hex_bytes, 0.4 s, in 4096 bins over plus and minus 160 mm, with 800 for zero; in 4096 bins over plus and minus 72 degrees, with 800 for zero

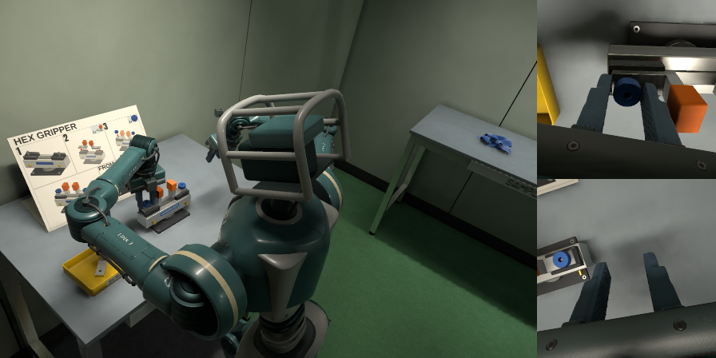R -73 719 1095, -31 91 29, 68 0 73, 35. L -260 810 920, 1 100 1, 75 -1 66, 31. Base. Camera 916, 9 58 81, 99 -16 0

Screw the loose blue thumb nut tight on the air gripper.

800800800800800800AF87FF8017FD7FC7FF260B8A800800800
